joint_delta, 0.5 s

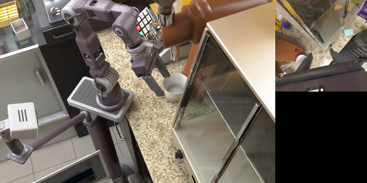R joints 0 -13 -7 92 5 78 -16, 390 -59 358, 40 7 -92, 16 -99 -1, 70. Camera 730 -736 1286, -34 52 -78, 90 43 -10

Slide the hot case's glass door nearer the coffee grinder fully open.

R460424403673612224296464
